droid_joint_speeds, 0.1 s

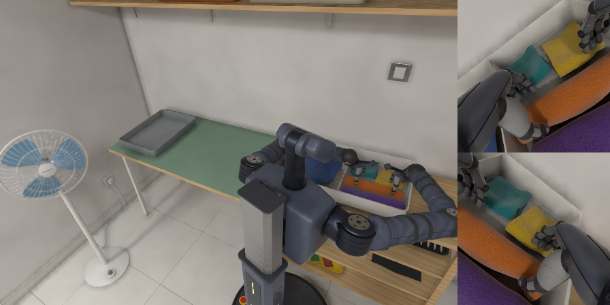R joints 83 36 -94 77 81 -44 22, 665 -134 823, -6 14 -99, 91 41 0, 64, tips 15 7 124, 21 86 125, 4 86 125, -12 87 121, -28 89 109. L joints 74 20 -83 90 39 -78 86, 617 13 822, 3 -15 -99, -98 -19 0, 64, tips 15 -7 125, 21 -86 126, 4 -86 126, -13 -87 122, -27 -88 109. Torso joints 597. Base. Camera -549 -437 1880, 49 63 -60, 75 -66 -9

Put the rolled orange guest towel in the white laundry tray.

[0.15, 0.07, 0.07, 0.11, 0.07, -0.14, 0.02, 0.33, 0.000, 0.000, 0.000, 0.000, 0.000, 0.000, 0.000, 0.000, 0.000, 0.000, 0.000, 0.000, 0.000, 0.000, 0.000, 0.16, 0.10, 0.05, 0.20, 0.08, -0.09, 0.05, 0.34, 0.000, 0.000, 0.000, 0.000, 0.000, 0.000, 0.000, 0.000, 0.000, 0.000, 0.000, 0.000, 0.000, 0.000, 0.000, -0.005, 0.000, 0.000, 0.00]
